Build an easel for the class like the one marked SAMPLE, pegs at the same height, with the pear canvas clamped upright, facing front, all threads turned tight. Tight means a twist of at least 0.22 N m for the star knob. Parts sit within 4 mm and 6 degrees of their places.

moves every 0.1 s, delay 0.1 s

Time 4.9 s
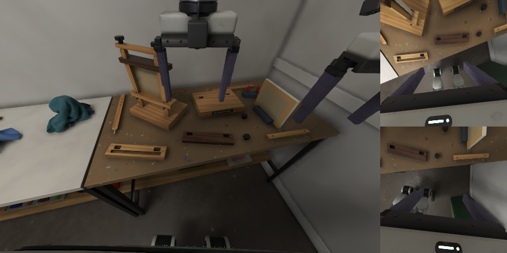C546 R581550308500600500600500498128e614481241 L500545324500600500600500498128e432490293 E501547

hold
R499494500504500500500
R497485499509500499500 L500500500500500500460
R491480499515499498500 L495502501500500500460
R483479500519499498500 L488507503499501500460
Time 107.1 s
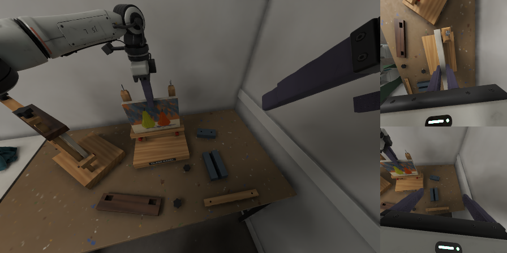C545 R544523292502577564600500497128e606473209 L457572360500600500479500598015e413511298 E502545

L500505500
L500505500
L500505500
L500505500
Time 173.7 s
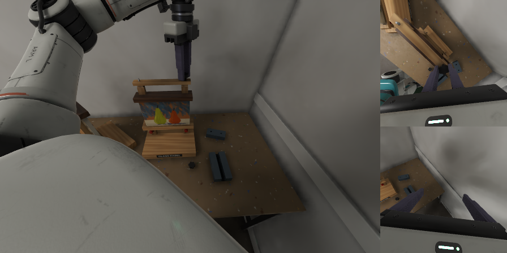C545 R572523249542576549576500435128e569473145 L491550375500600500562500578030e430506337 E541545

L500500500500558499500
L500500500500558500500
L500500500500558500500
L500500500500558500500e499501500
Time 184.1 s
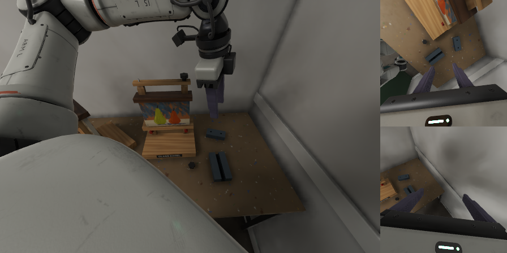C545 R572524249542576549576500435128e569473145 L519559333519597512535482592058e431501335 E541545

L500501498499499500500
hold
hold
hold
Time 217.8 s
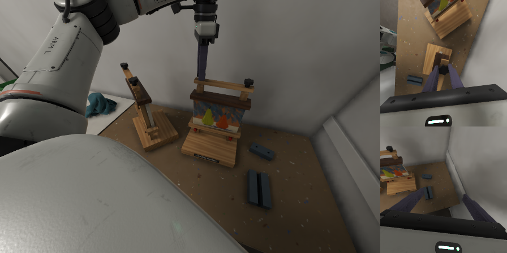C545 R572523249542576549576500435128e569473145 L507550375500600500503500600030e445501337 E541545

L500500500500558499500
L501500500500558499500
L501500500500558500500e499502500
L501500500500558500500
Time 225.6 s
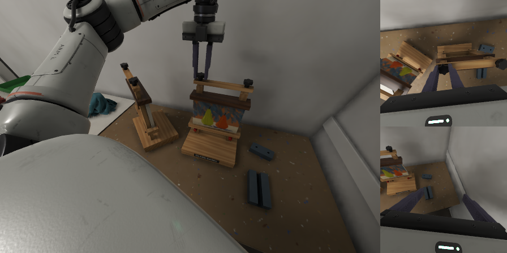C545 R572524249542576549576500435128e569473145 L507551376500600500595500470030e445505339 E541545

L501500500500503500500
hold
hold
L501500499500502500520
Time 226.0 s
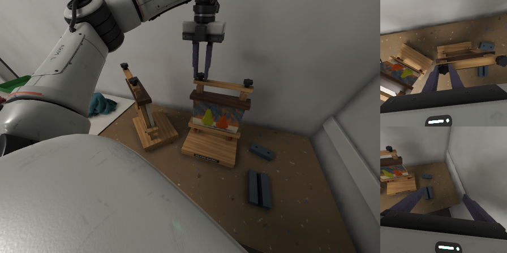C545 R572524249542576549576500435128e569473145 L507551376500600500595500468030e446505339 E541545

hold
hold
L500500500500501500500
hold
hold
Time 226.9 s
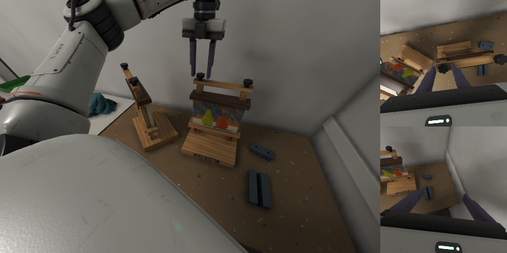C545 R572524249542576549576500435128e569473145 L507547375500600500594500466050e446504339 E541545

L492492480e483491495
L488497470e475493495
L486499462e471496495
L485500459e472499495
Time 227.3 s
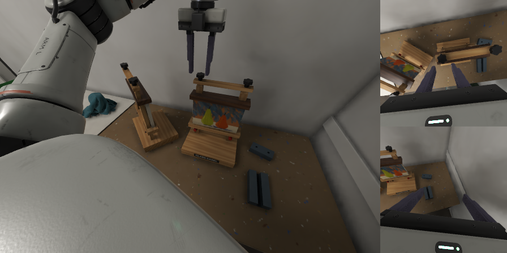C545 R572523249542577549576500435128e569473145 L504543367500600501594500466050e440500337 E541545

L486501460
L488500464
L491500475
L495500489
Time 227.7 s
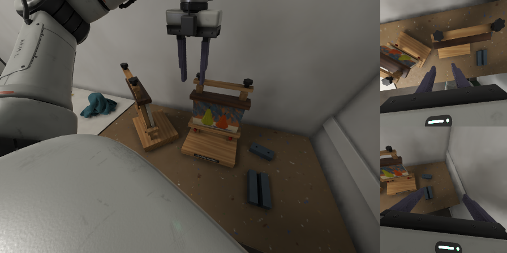C545 R572523249542577549576500435128e569473145 L498543350500600501594500466050e429501335 E541545

L499500498
hold
hold
hold
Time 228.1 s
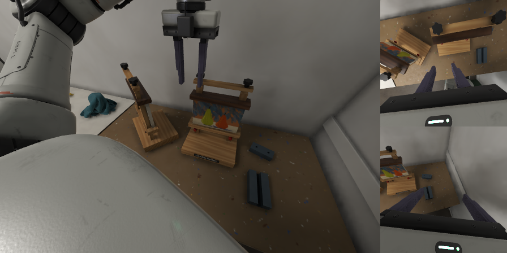C545 R572523249542577549576500435128e569473145 L497543347500600500594500466050e427501334 E541545

hold
hold
hold
hold
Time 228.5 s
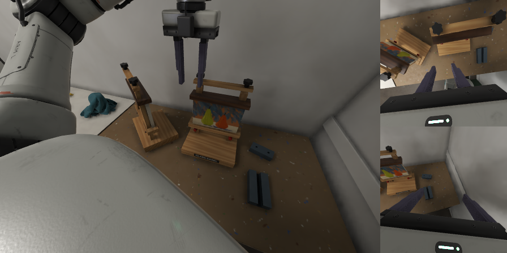C545 R572523249542576549576500435128e569473145 L497543347500600500594500466050e428501334 E541545

hold
hold
hold
hold
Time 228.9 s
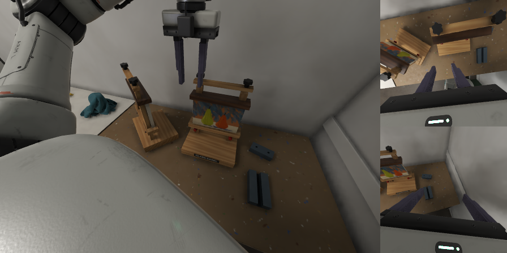C545 R572523249542576549576500435128e569473145 L497543347500600500594500466050e428501334 E541545

done
